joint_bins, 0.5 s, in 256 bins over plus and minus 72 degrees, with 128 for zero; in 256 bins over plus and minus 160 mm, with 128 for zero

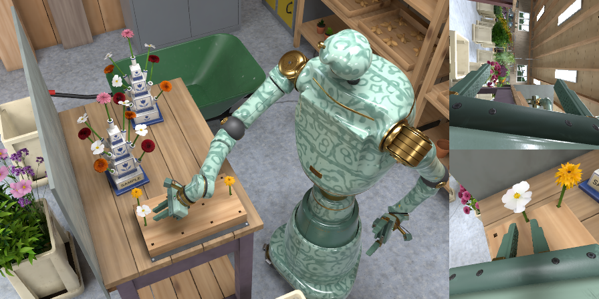R joints 55 13 -49 65 21 -90 95, 690 -226 981, 68 -41 -61, -51 -86 2, 22. L joints -38 10 -23 56 -7 113 -147, 80 264 783, 97 15 17, -15 -13 98, 110. Torso joints 397. Base. Camera 1033 645 2330, -39 -53 -75, -78 62 -3

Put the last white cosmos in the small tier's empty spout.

130 126 125 119 124 135 128 52 128 128 128 128 128 128 128 255 128 128 128 128
